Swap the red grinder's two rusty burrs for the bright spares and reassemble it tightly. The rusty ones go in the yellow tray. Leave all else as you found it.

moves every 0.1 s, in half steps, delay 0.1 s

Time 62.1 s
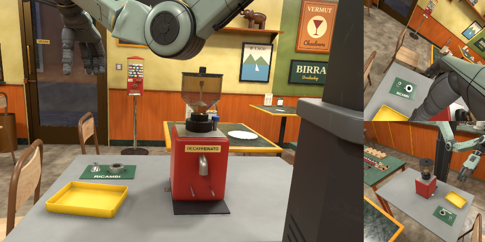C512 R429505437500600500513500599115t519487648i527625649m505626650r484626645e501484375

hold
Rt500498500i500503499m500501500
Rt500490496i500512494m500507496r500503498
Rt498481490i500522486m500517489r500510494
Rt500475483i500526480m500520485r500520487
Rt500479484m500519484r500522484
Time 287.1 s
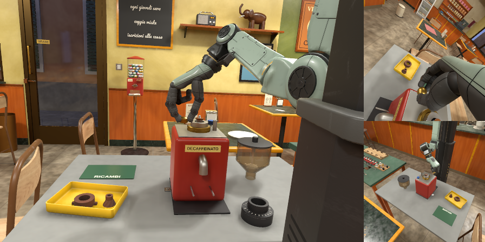C512 R508534433500600500400500509015t520539648i531573650m508574649r487550569e565504358

R533488542498476501500r500502499
R538496550498472501500
R539500554500472500500
R538502550500472500500
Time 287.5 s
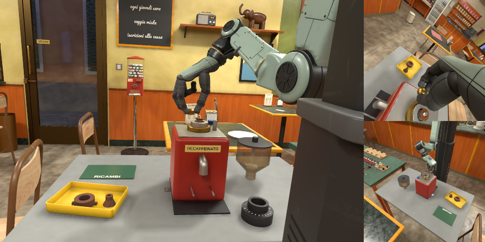C512 R515530442499600500401499490015t520539648i531573650m508574649r487552567e564501373

R536502543499476498500
R521500525499486498500
hold
R500500500502500499500
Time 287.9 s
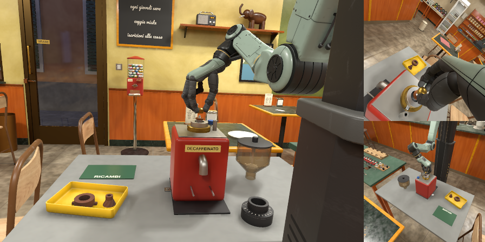C512 R521531450500600499403499476015t520539648i531573650m508574649r487552567e564498381

hold
hold
R500508500
R502516499
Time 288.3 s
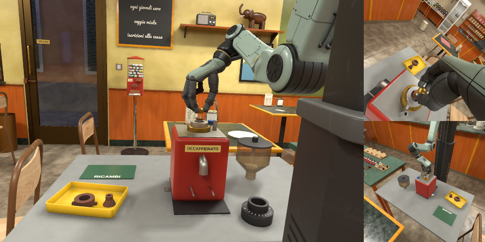C512 R521531450500600500403500476015t520539648i531573650m508574649r487552567e564498381

R502516499
R500514500
hold
hold
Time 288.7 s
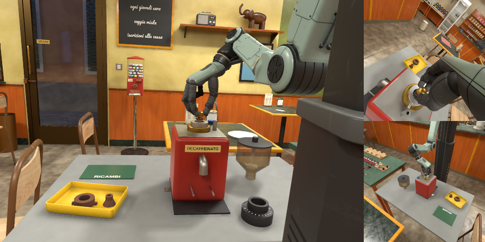C512 R521534449500600500403500476015t520539648i531572650m508573649r487552567e564498380

hold
R501502502500540500500
R501502502500580500500
R502502499502592499500
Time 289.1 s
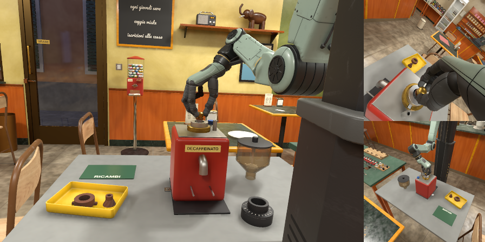C512 R521534450500600499400500496015t520539648i531572650m508573649r487552567e566501372

R502502499502588499500
R501502502502582499500
R501502502502574499500
R503502501502570499500
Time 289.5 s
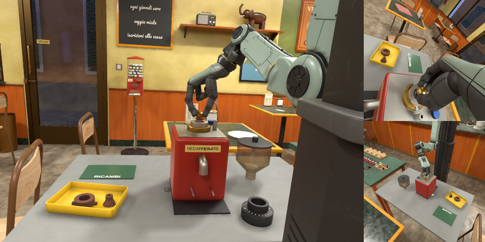C512 R521534449500600499417500556015t520539648i531572650m508573649r487552567e567504356

R503502501502568499500i498492497m500494498
R503502501502566499500
R503502501502564499500
R503502501500564500500
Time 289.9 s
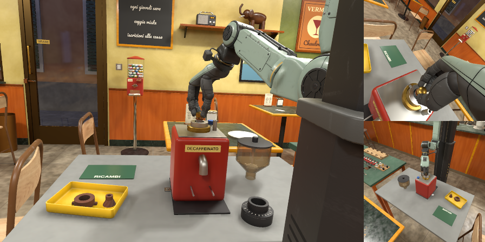C512 R521534449500600500455500589015t520538648i531573650m508573649r487552567e569505348

R503502501500564500500
R503502501502562499500
R503502501501564497500
R503502503499568498500
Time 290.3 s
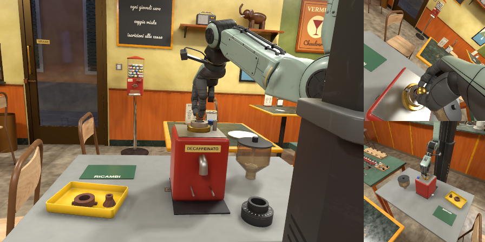C512 R521535449499600501501499600015t520538648i531572650m508573649r487552567e567505350

R505502503497570499500
R504502501497574499500
R504502501499582498500
R504502501499578498500t500510498i499495499m500497499
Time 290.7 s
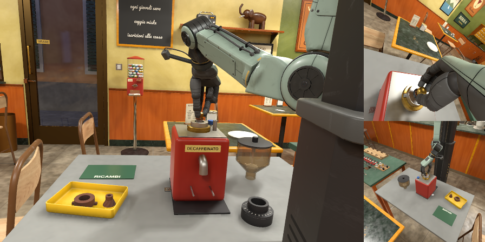C512 R521535449499600500554500584015t520538648i531572650m508572649r487552567e559503359

R503500501499546498500t500503500i500499500m500499500
R502500499t501500500i500501500m500501500
Rt501500500i500502500
R502502499498492501500i500502500m500501500
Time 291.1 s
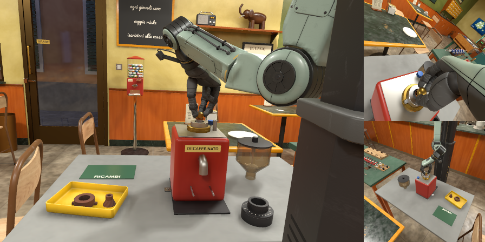C512 R521534450500600501575499566018t520535649i531573650m508573649r487552567e554502363

R500502500498460501500t500500499i500502500m500502500
R500502500498428501500t500498499i500504500m500504500
R502500499500420500500t499495499i500506500m500506500r500498504
R501500497502424499500t499495500m500506500r500499506
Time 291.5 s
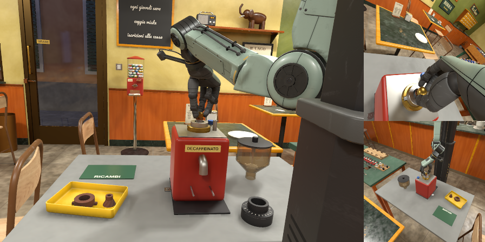C512 R521535450500600499547501588023t520534648i531576650m508576649r487552567e562504355

R499500498503426501500t499497500r500499506
R498500501501430502500t500500501i500502500r500499507
R499498503501436502500
R500500500501438502500r500498505
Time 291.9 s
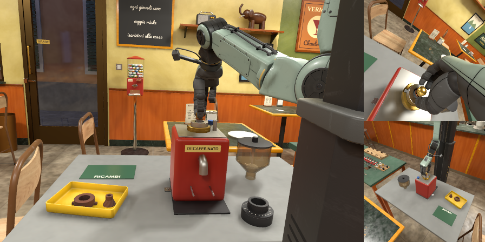C512 R521535449501600499495501600031t520530649i531580650m508581649r487550576e568505349

R502500499501438502500t500501500
R502498499501438502500r500499502
R500498500500438500500
R500500500500436500500
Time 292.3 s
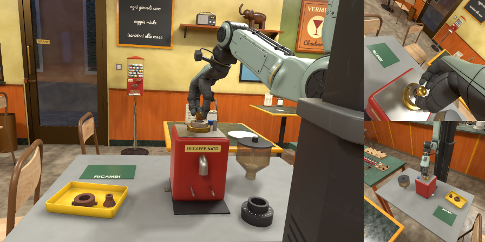C512 R521535449500600500450500587030t520531649i531581650m508581649r487548579e568505350

R499500503500432500500
R501500502500432500500
R500500500498428501500
R500500500498422501500
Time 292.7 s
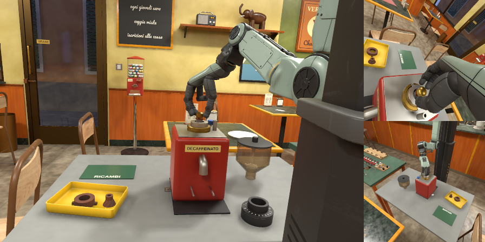C512 R521535450501600501417500556030t520531649i531581650m508581649r487548580e567504357

R501500502500416500500t500503500i500497500m500498501
R501500502500410500500t500507500i500494500m500495501
R500500500497418499500t500510500i500491500m500492500
R500498500497452499500t500510500i500492500
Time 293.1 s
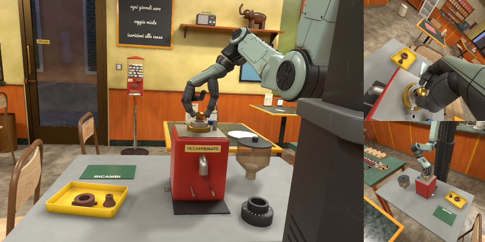C512 R521535450500600501401500488023t520535649i531577650m508578650r487548580e564499378

Rt499499500m500494500
R499500498t499503499i499498500m500499500
Rt500509497i499496498m500497498r500500499
R500502500500512500500t501514496i499495498m500497497r500500496
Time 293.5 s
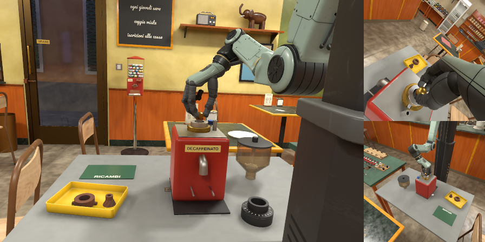C512 R521535449500600501403500475018t520536649i531573651m508573650r487548580e564499380

R500502500500548500500m500496498
R500500500500580500500r500500496
R499498498500590500500t501513497r500500497
R499500498500588500500t501515496i498493498m500494498r500500497
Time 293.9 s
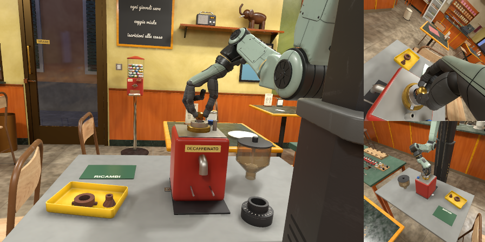C512 R521535450500600500401500516016t520538649i532573650m508574650r487548575e566503366

R500500500500580500500r500500497
R500500500502572499500m500493497r500501497
R500500500502568499500t503515495r500501497
R500500500502564499500r500501497
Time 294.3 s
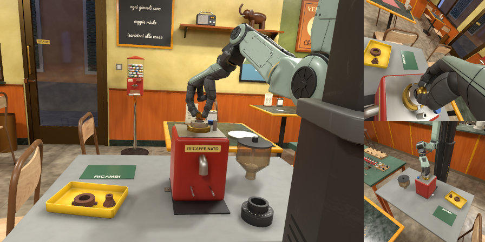C512 R521535449500600499427501569015t519539649i531573650m508574650r487549571e568505353

R500500500502562499500
R500500500502562499500t502515496r500501498
R501500502500562500500
R501498502500562500500
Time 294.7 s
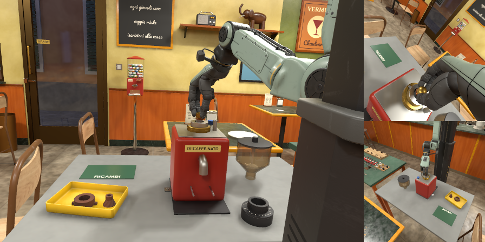C512 R521535449500600500467500595015t520539649i531573650m508573649r487550568e569505348

R501500502500564500500r499502499
R501500502500564500500
R501498502499568498500
R501500502499570498500
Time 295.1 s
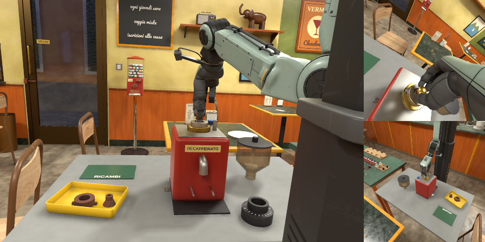C512 R521535449499600500509500600015t520538649i531573650m508573649r486552567e567505350

R501500502500576500500
R503500501500582500500
R503500501499574498500t501510498i499495499m500496499
R501498502497542499500t500503500i500499500m500499500
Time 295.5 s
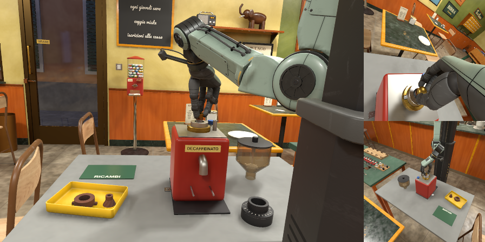C512 R521535449499600501567500574015t520538649i531573650m508573649r486552567e556503361

R503500501t500499500i500501500m500501500
hold
R502500499499488498500i500502500m500501500
R500502500499456498500t500500499m500502500
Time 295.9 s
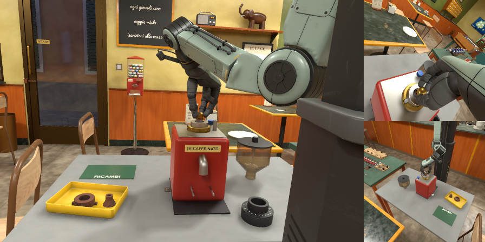C512 R521535449500600500575500566019t520535650i531574650m508574650r486552567e555502363

R500502500498426501500t500498499i500504500m500504500
R502500499500420500500t500494499i500507500m500507500r500498504
R504498499501424502500t499494499r501497508
R502500499501428502500t499497500i500503500m500503500r501497508
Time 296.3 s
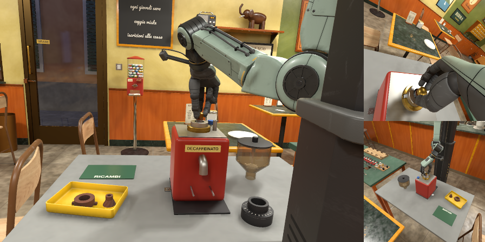C512 R521535450501600500532500595028t520532649i531579650m508579650r486551569e564505353

R500500500501432502500t499500500r501498508
R498500501501436502500
R500500500501436502500
R500500500501438502500t500501500r500500502
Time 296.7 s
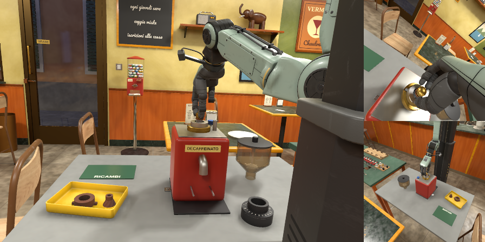C512 R521535450500600499488501599031t519531648i531581650m508581650r487548578e568505349

R502500499501438502500
R502500499500438500500
R500500500500436500500
R498500501500434500500
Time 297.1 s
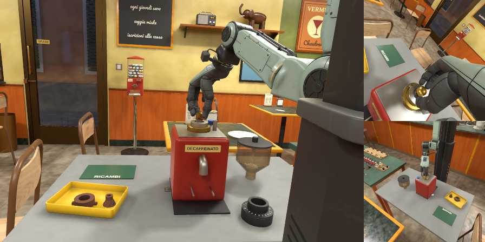C512 R521535449501600500439500579030t519531648i531581650m508581650r487548580e568505352

R500500500500432500500
R501500502498426501500
R501500502498420501500
R501500502498416501500t500502500i500495499m500497500
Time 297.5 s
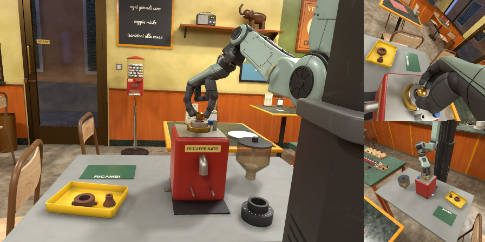C512 R521535449500600501406500535030t519531648i531581650m508581650r487548580e566503365

R500500500497410499500t500506500i500492499m500494500
R500498500499422498500t500509500i500489500m500491500
R500498500498458501500t500511500i500496500m500490500
R502500499498488501500t500499500i499500500m500495500
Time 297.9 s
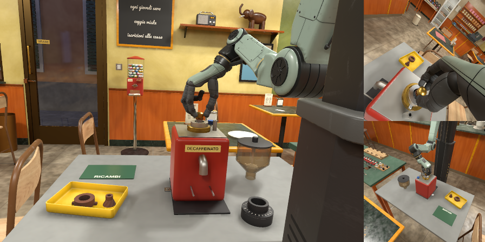C512 R521535450500600501403500477018t520536649i531573650m508574650r487548580e564499380

Rt500502499i499497499m500500499
Rt500507498i499493499m499497498r500500498
R500502500499516498500t501513496i499491498m499495497r500500496
R500500500499552498500t501514496m500494497
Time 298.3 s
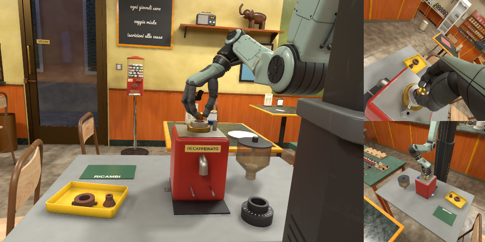C512 R521535450500600500403500477017t520537649i531572650m508573650r487548579e564499379

R502500499500582500500t501515496i498491497m500493497r500500496
R501500497500588500500r500500497
R499500498502586499500t502514496r500500497
R500500500502578499500r500500497
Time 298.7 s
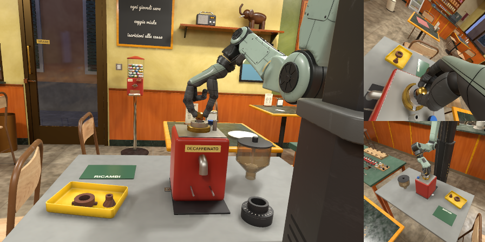C512 R521535449500600499406501534015t518538648i531572650m508573650r487548574e567504362

R502500499502570499500r500501497
R500500500502568499500
R500500500502566499500r500501497
R502500499502564499500
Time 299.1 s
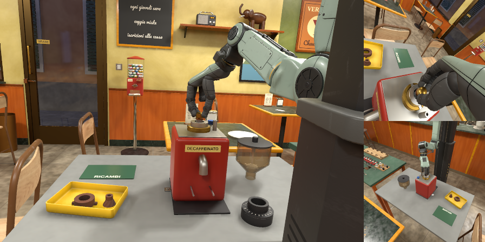C512 R521535449500600500437500578015t519538648i531572650m508573649r487549571e568505351

R502500499500562500500
R500500500500562500500r499501498
R500500500502562499500
R502500499502562499500
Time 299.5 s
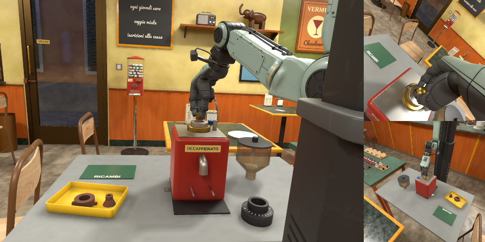C512 R521535449500600500480500598015t519538648i531572650m508573649r486550568e568505348

R502500499500564500500r500502500
R501500502498568501500
R501500502499570498500
R500500500499576498500
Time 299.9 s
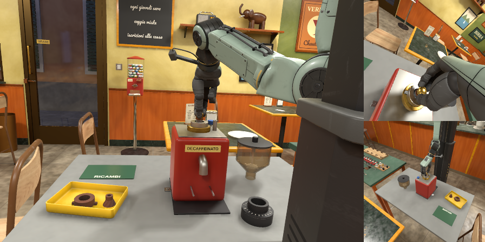C512 R521535449499600500523500597015t519538648i531572650m508572649r486552568e565505352

R502500499500582500500
R502500499500572500500t501509498i499495499m500496499
R500500500497538499500t500502500i500499500m500499500
R502500499497510499500t500499500i500501500m500501500
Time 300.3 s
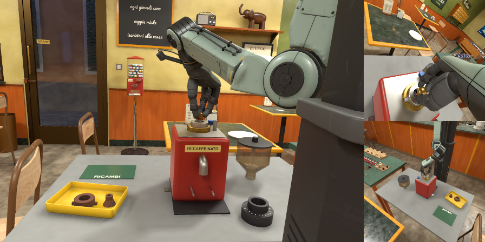C512 R521535450500600501575499566016t519537649i531572651m508572650r486552568e555502363

R502500499
R502500499500484500500t500500499i500501500m500501500
R500500500500450500500t500499500i500501500m500502500
R500500500500426500500t500496500i500504500m500504500
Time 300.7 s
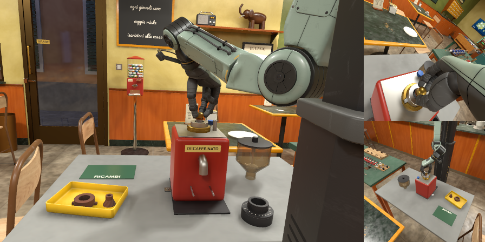C512 R521535450500600500569500573019t520535649i531574651m508574650r486552568e558503360

R502500499500420500500t500494500i499509499m500506500r500498505
R502498499501424502500t500496500i499507499m500505500r500499506
R500498500501428502500t500499500i500504500r500499506
R498500501501432502500t500501500m500502500r500499506
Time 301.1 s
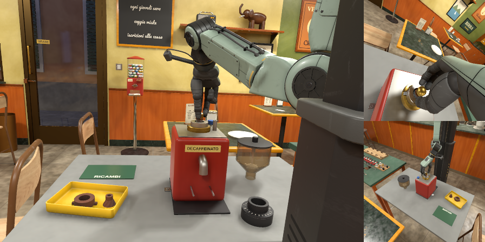C512 R522535449501600499518501598031t519530649i530581650m508579650r486551573e566505351

R498500501503436501500i500499500r500498505
R500500500503438501500t500501500r500498505
R502498499501438502500
R502498499501438502500
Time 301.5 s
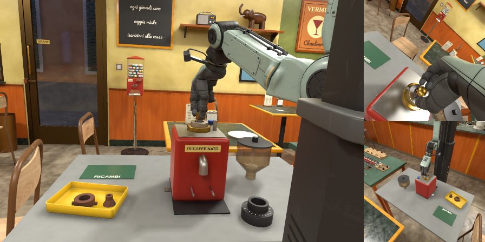C512 R521535449501600500469500595030t519531649i531581650m508581650r486549579e569505348

R501500502501438502500
R499502503500436500500
R499500503500434500500
R500500500498430501500
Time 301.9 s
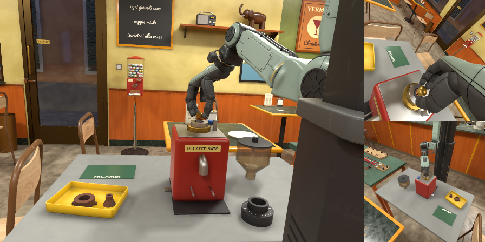C512 R521535449500600501428500570030t520531649i530580650m508581650r486548580e568505354

R502498499498426501500
R503498501500420500500
R501500502499414498500t500504500i500497500m500497500
R498500501497410499500t500507500i500493500m500493500
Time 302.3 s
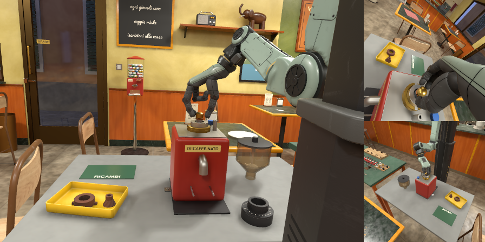C512 R521535449500600501402500518030t520532649i530580650m508581650r486548580e566502370

R500500500497424499500t500510500i500490500m500490500
R501500502498460501500t500505500i500495500m500496500
R500498500t500503498i500501499m500501499r500500499
Rt500508497i499499498m500500498r500500496
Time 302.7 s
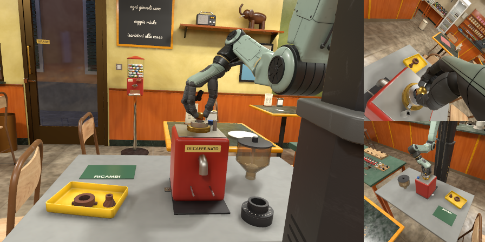C512 R521535450499600500403499475018t520537649i531574650m508574650r486548580e564499380

Rt500512496i499496498m500497498
R500500500499520498500t501511497r500500496
R498500501499556498500t501512497i499495499m500495498r500500497
R497500499500584500500r500500497
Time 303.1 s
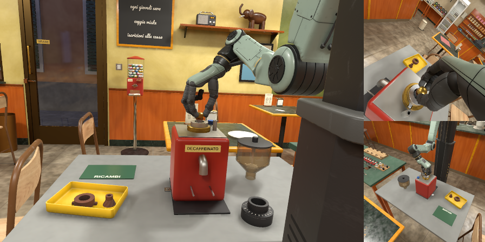C512 R521535450500600500401500487017t520539648i530574649m508575649r486548575e565500375

R499500498502588499500r500501497
R500500500502584499500r500501497
R498500501502578499500m499495499r500501497
R498500501503570501500
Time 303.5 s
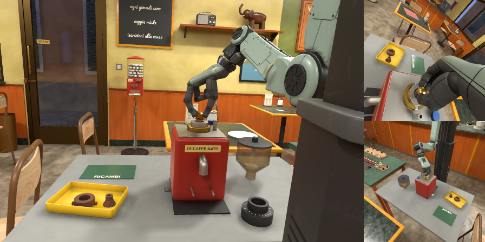C512 R521535449500600499413501550016t519539648i530574649m508575649r486549571e567504357

R501500502503566501500r500501497
R501500502502566499500
R501500502500564500500
R501500502500562500500r500501499
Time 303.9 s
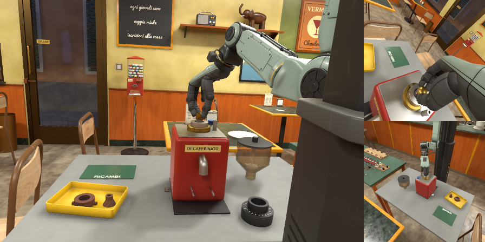C512 R521535449500600500448500586016t520539648i530574649m508574649r486550568e569505349

R501500502500562500500
R501500502500562500500
R501500502499562498500
R501500502499564498500
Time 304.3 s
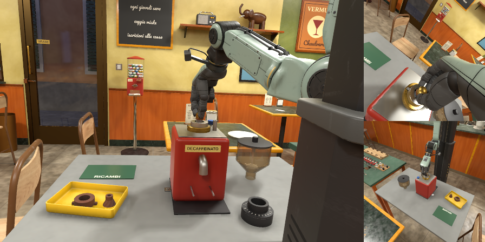C512 R521535449499600500493500600016t520538648i530574649m508574649r486551568e568505349

R503500501499568498500
R503500501499572498500
R503500501499578498500
R503500501498584501500
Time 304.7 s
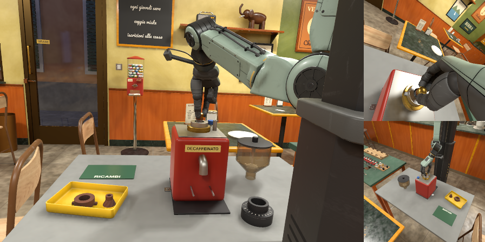C512 R521535449500600501544499590016t520538648i530574649m508574649r486551568e561504356

R503500501498570501500t500507498i500497499m500498499
R503500501497536499500t500501500i500499500m500499500
R504500501t501500500i500501500m500501500
Rt501500500i500502500
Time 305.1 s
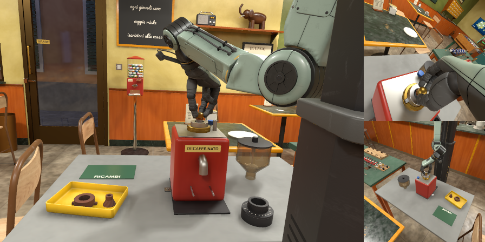C512 R521535450500600501576500565018t519537649i530573649m508574649r486551568e555502363

R502502499497482499500t501500500i500502500m500502500
R500502500497446499500i500502500m500502500
R502502499500422500500t500497499i500504500m500504500
R503500497500422500500i500503500
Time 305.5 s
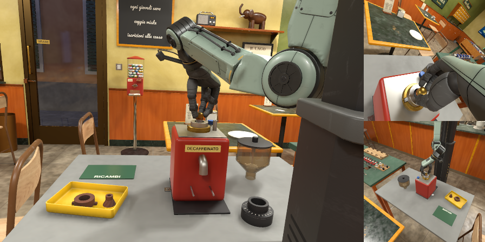C512 R521535450500600500556500583021t521535649i530576649m508576649r486551568e561504357

R503500497500426500500t499497499
R500500500501428502500t499498500i500501500m500502500r500499503
R500500500501432502500i500502500r500498507
R500500500501436502500m500502501r500497508
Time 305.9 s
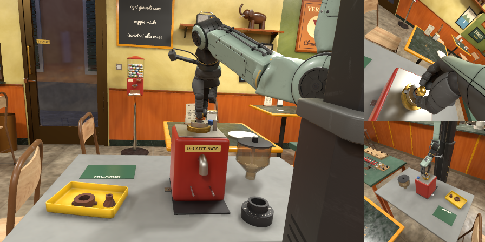C512 R521535450500600500504500600028t520532648i530579649m508579649r486551569e567505349

R500500500501438502500r500498508
R500500500501438502500i500501501r500499505
R500500500500438500500r500500503
R500502500500438500500r500500502
